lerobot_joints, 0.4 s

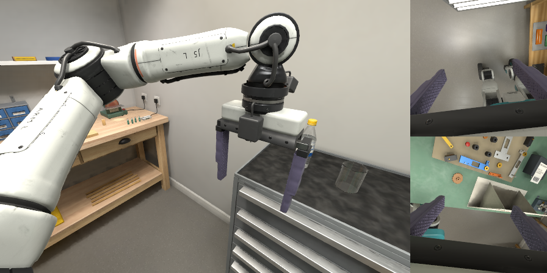R joints 97 44 42 102 58 109 -83, -44 -558 385, -42 7 -90, -89 -20 40, 128. L joints 125 39 -99 102 -60 98 -117, 409 163 316, 0 0 -100, 0 -100 0, 128. Torso joints 404. Base. Head 40 25. Camera 140 59 556, 69 58 -42, 64 -77 0
{"right_j1.pos": 96.6, "right_j2.pos": 44.2, "right_j3.pos": 41.6, "right_j4.pos": 102.5, "right_j5.pos": 57.6, "right_j6.pos": 109.0, "right_j7.pos": -83.4, "right_grip.pos": 100, "left_j1.pos": 125.3, "left_j2.pos": 38.7, "left_j3.pos": -98.6, "left_j4.pos": 101.7, "left_j5.pos": -60.4, "left_j6.pos": 97.9, "left_j7.pos": -116.9, "left_grip.pos": 100, "t1.pos": 404.3, "forward.pos": 0.0, "left.pos": 0.0, "turn_left.pos": 0.0, "pan.pos": 39.9, "tilt.pos": 25.1}

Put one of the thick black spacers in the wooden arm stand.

{"right_j1.pos": 93.8, "right_j2.pos": 58.6, "right_j3.pos": 50.7, "right_j4.pos": 91.4, "right_j5.pos": 70.8, "right_j6.pos": 109.2, "right_j7.pos": -87.3, "right_grip.pos": 100, "left_j1.pos": 125.5, "left_j2.pos": 38.5, "left_j3.pos": -98.5, "left_j4.pos": 101.3, "left_j5.pos": -60.2, "left_j6.pos": 98.2, "left_j7.pos": -117.0, "left_grip.pos": 100, "t1.pos": 402.1, "forward.pos": -0.1, "left.pos": 0.0, "turn_left.pos": 0.0, "pan.pos": 39.9, "tilt.pos": 25.1}
